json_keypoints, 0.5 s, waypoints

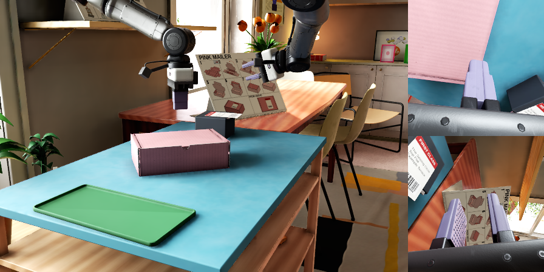R 611 -321 229, 42 86 -30, 4 31 95, 30. L 366 -152 152, 0 0 -100, 88 47 0, 0. Base. Camera -698 -441 341, 95 20 -25, 20 -98 0
{"right": {"points": [560.5, -423.7, 264.2, 609.7, -328.4, 204.8, 611.7, -313.0, 252.5]}, "left": {"points": [365.9, -151.8, 272.4, 374.5, -147.4, 152.4, 356.8, -156.8, 152.4]}, "base": [0.0, 0.0, 0.000]}

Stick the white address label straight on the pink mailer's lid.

{"right": {"points": [560.3, -423.9, 144.6, 609.5, -328.5, 85.2, 611.6, -313.1, 133.0]}, "left": {"points": [365.7, -151.9, 272.2, 374.5, -147.3, 152.2, 356.5, -156.9, 152.2]}}
